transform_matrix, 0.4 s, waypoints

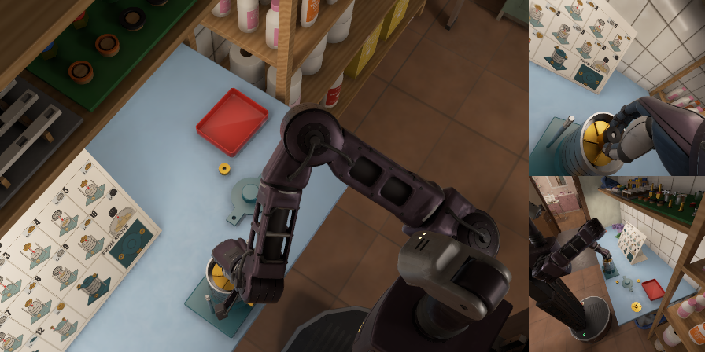R 393 64 163, 0 0 -100, 94 -35 0, 23, tips 12 21 105, 20 56 105, 5 56 105, -8 34 55, -18 33 50. Base. Camera 160 277 1305, 24 -33 -91, -81 -59 1
matrix: 0.346 0.938 -0.001 0.393 0.938 -0.346 0.002 0.064 0.002 -0.002 -1.000 0.163; gripper: 0.023; thumb: 0.012 0.021 0.105; index: 0.020 0.056 0.105; middle: 0.005 0.056 0.105; ring: -0.008 0.034 0.055; little: -0.018 0.033 0.050
base: 0.000 0.000 0.000

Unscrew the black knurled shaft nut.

matrix: -0.065 0.998 -0.003 0.394 0.998 0.065 0.001 0.064 0.002 -0.003 -1.000 0.162; gripper: 0.005; thumb: 0.013 0.031 0.102; index: 0.019 0.051 0.104; middle: 0.005 0.051 0.103; ring: -0.008 0.034 0.053; little: -0.018 0.033 0.048
